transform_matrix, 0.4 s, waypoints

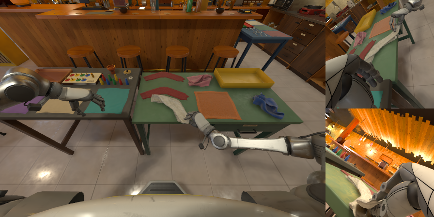R 526 -156 844, 61 36 -71, 61 35 71, 0, tips 17 42 136, 28 52 135, 7 53 136, -12 51 131. L 461 342 1000, 0 0 -100, -50 87 0, 69, tips 12 -8 134, 25 -94 135, 7 -93 135, -11 -94 131. Base. Head 0 50. Camera 131 0 1415, 64 0 -77, 0 -100 0
right matrix: -0.502 0.613 0.610 0.526 0.865 0.355 0.355 -0.156 0.001 0.706 -0.708 0.844; gripper: 0.000; thumb: 0.017 0.042 0.136; index: 0.028 0.052 0.135; middle: 0.007 0.053 0.136; ring: -0.012 0.051 0.131
left matrix: -0.869 -0.496 0.003 0.461 -0.496 0.869 0.002 0.342 -0.004 0.000 -1.000 1.000; gripper: 0.069; thumb: 0.012 -0.008 0.134; index: 0.025 -0.094 0.135; middle: 0.007 -0.093 0.135; ring: -0.011 -0.094 0.131
base: 0.000 0.000 0.000
head: -0.002 0.871

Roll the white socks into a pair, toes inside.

right matrix: -0.490 0.429 0.759 0.515 0.872 0.242 0.426 -0.163 0.000 0.870 -0.492 0.832; thumb: 0.020 0.068 0.125; index: 0.022 0.040 0.130; middle: 0.006 0.045 0.132
left matrix: -0.868 -0.496 0.003 0.461 -0.496 0.868 0.002 0.342 -0.004 0.000 -1.000 1.000; thumb: 0.011 -0.008 0.134; ring: -0.011 -0.095 0.131
